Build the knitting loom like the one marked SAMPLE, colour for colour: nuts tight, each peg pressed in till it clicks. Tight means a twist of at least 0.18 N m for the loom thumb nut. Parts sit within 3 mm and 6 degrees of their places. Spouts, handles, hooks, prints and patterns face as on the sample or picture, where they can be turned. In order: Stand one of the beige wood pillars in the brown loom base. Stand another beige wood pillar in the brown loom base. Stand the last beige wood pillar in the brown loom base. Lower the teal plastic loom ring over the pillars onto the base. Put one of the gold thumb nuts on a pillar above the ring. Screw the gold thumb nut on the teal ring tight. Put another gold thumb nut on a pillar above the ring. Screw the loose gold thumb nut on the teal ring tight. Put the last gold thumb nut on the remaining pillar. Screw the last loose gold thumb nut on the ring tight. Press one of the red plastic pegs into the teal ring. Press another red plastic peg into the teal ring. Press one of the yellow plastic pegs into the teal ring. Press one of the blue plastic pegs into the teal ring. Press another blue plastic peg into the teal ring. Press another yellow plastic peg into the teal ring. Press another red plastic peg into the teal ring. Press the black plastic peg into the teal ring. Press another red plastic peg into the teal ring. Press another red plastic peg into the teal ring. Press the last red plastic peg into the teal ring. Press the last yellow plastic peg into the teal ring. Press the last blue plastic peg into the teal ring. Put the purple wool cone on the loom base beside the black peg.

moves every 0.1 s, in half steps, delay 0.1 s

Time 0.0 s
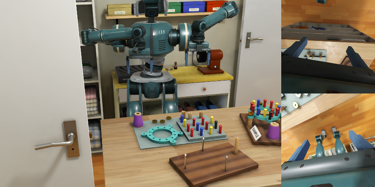C521 R494612617500600500400500501110e425566645 L576610642500600500600500498110e631538690

hold
B500500498
B500502491
B500504482
B500505473
B500506465
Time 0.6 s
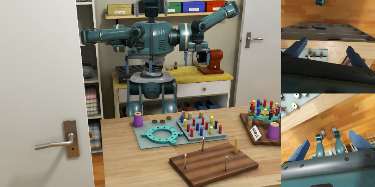C521 R492612617500600500400500503110e424566647 L575610641500600500600500497110e631538687

B500508456
B500510448
B501512441
B501513434
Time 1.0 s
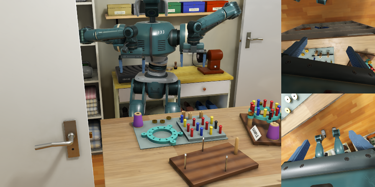C521 R482612621500600500401500516110e418566658 L567610634500600500599500484110e629538673

B501514428
B500514425
B501515420
B501515418
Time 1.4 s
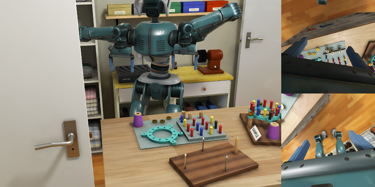C521 R467612629500600500407500536110e412566679 L553610624500600500593500464110e621538650

B501516416
B501516415
B501516415
B501516416
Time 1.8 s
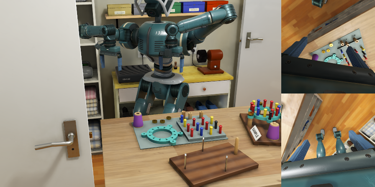C521 R451612642500600500418500557110e410566704 L534610617500600500582500443110e606538626

B501516418
B501515421
B501514425
B501513430
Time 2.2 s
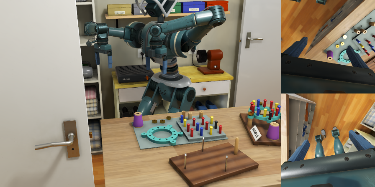C521 R440612659500600500434500575110e414566729 L514610614500600500566500425110e586538606

B500512436
B500511441
B500510449
B501508457
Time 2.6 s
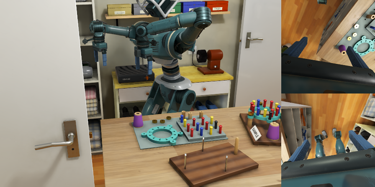C521 R433612674500600500450500586110e422566747 L497610616500600500550500413110e567538594

B500506465
B500505474
B500503483
hold
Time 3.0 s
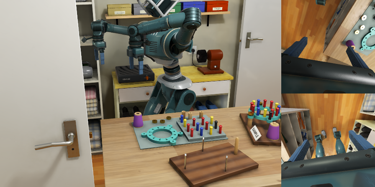C521 R431612682500600500459500591110e427566757 L489610618500600500541500409110e555538589

hold
hold
hold
hold
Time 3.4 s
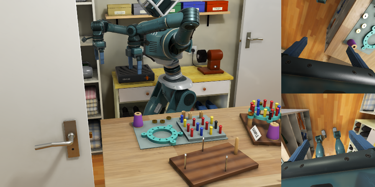C521 R431612684500600500460500592110e428566758 L487610619500600500539500408110e554538588

hold
B500501500
B502507500
B505515500
B507523500
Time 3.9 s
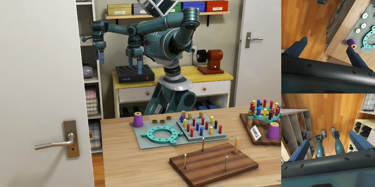C521 R431612683500600500460500592110e428566757 L488610618500600500539500408110e554538587

B508528500
B509531499
B509530499
B508526500
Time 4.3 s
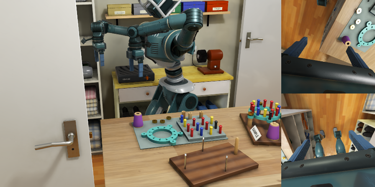C521 R432612670500600500460500592110e430566746 L489610605500600500539500408110e555538576

B505518500
B503509500
hold
hold
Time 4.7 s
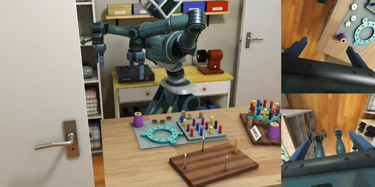C521 R433612663500600500460500592110e431566737 L490610598500600500539500408110e556538567

hold
hold
hold
hold
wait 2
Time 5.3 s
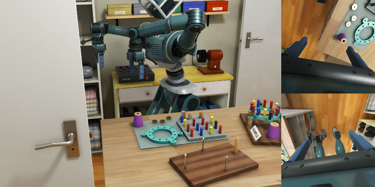C521 R433612663500600500460500592110e431566738 L490610598500600500539500408110e556538568

L502500496498496500500
L504500488498488500500
L508500480496480500500e510492508
L512500474494472498500e514486512
L516498468492464498500e518484514
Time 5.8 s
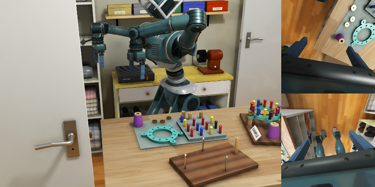C521 R433612663500600500460500592110e431566738 L491610596500600498546498411110e558538568

L518498460490456500500e524484514
L524496452488450502500e528484518
L530496446486444502500e534482520
L536494442486436502500e538482522
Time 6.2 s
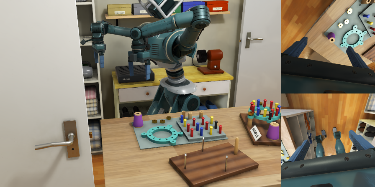C521 R433612663500600500460500592110e431566738 L494610588502600492570493429110e563534571

L542492438486430504500e542484526
L550492436486424506500e548486528
L558492436486418508500e554488530
L564492438488416510500e556492532
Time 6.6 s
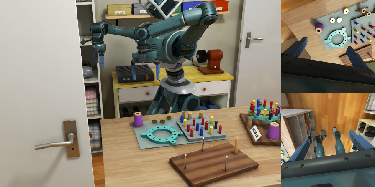C521 R433612663500600500460500592110e431566738 L502609577505599485593490466110e572531576

L570494440488414512500e558496534
L574498444488410514500e560502534
L578502450490408514500e560508534
L582506456494408516500e562514536
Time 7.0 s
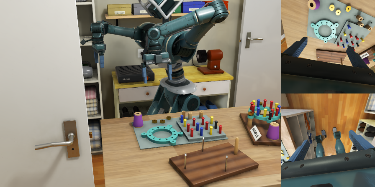C521 R433612663500600500460500592110e431566738 L517607563508598480594499535110e584531582

L582510464496410516500e562518536
L582516472496410516500e560524534
L580522480498414514500e558528532
L574528488502418516500e554532530
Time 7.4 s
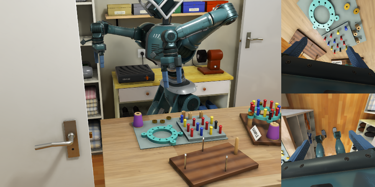C521 R433612663500600500460500592110e431566737 L534609555509598482552510585110e598535590

L568532494504422514500e550534528
L560536502506428514500e544536526
L552538506506434512500e540538524
L544536510508442510500e534536522
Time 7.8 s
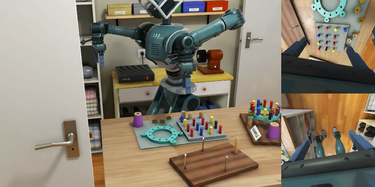C521 R433612663500600500460500592110e431566738 L549616553507599489497511599110e609542596

L536534512508448508500e530534518
L528532512508456508500e526532516
L522528512506464506500e520526514
L516524510506472504500e516522510
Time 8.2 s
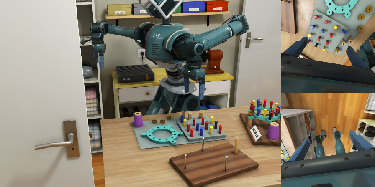C521 R433612663500600500460500592110e431566738 L557623556502600496459504591110e615549600

L510516508506480504500e510516506
L506510504504488502500e506510504
hold
L500500502500498500500
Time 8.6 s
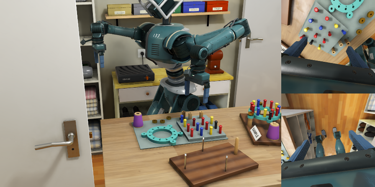C521 R433612663500600500460500592110e431566738 L559627557500600500445500584110e618553602

L500500500
L500500500
L500500500500502500460
L504504510500512504460
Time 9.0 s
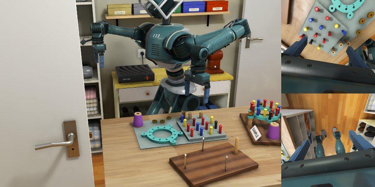C521 R433612663500600500460500592110e431566737 L559627557500600500444500583110e618553602

L510510522500526508460
L512512524500528510460
L510510518500520508460
L506510514500514506460
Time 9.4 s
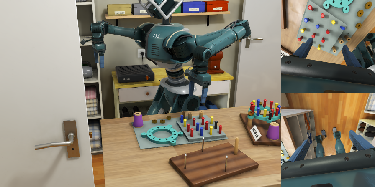C521 R433612663500600500460500592110e431566737 L561629561495600501458497591078e620555607

L506510512500512504460
L506510512500510504467
L508510514500510506500e518534522
L508510514500510506500e532598522
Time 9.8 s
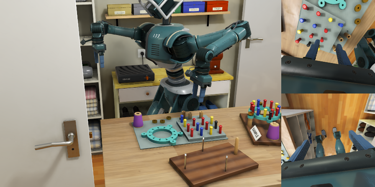C521 R433612663500600500460500592110e431566737 L563631564491600501466496594042e622557610

L508512514500510506500e532652520
Re500500498 L504510510500508504500e514654508
L500506504e500620500
L498502502500502500500e488590490
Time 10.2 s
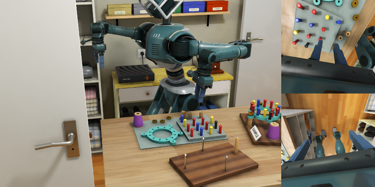C521 R433612663500600500460500592110e431566737 L564633566488599502472495596031e628582615

Le492552494
hold
L500500500
hold
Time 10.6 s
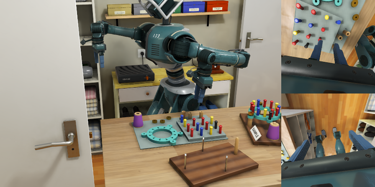C521 R433612663500600500460500592110e431566737 L564633566488599502472495596031e626594614

L500500500500500498500
L506504510506494488500e502462488
L514510522512486478500e502440482
L518518530514482472500e498450478
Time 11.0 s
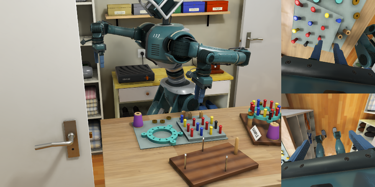C521 R433612663500600500460500592110e431566737 L565634568493600504469494595031e627592613

L518524534514482472500e496452476
L518528534512484472500e494448474
L518528534510484472500e490452472
L518528534510484472500e488452468
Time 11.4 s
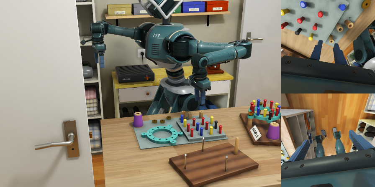C521 R433611663500600500460500592110e431566737 L569638574512598513456493590031e626580608

L520530536510484470500e480452460
L518528532510484470500
L516530528508484470500
L510530520506488478500
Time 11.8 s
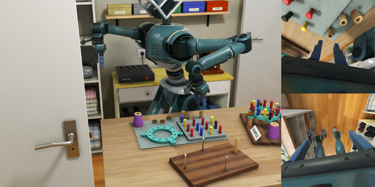C521 R433612663500600500460500592110e431566738 L572645582531593522445498584031e622571600

L506528512504494488500
L502518504
hold
L500502500
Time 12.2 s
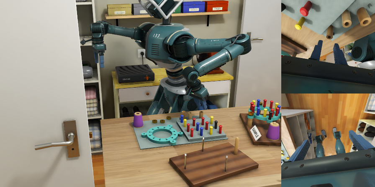C521 R433612663500600500460500592110e431566737 L574649584537589526442501581031e618571593

hold
hold
L500510500
L500522500
L500534500
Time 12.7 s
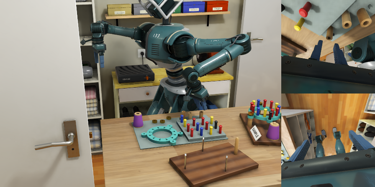C521 R433612663500600500460500592110e431566737 L574651584537589526442501581031e618571593

L500540500
L500536500e490514484
L500528500
L498516500
